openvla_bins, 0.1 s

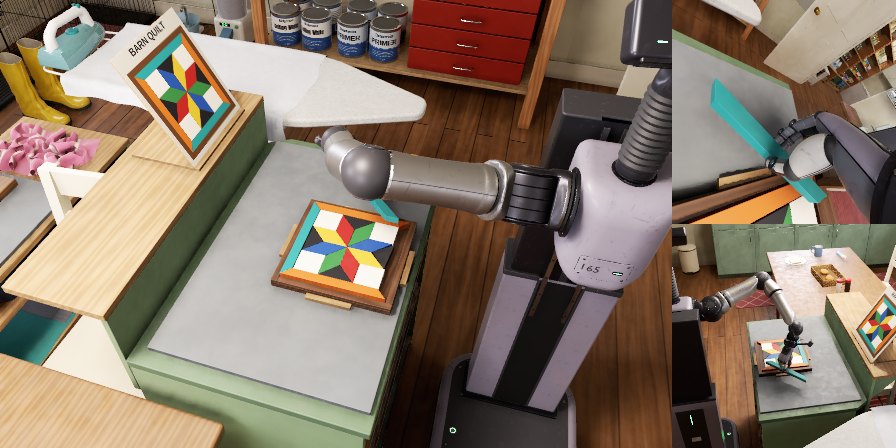R 78 -84 1370, -3 71 71, 89 -31 34, 16, tips 13 24 104, 20 53 105, 6 53 105, -8 36 47. Base. Camera 1846, 0 -70 -71

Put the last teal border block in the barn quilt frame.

133 139 117 130 139 139 6 128 128 128 128 128 128 128 128 128 128 128 128 128 128 128
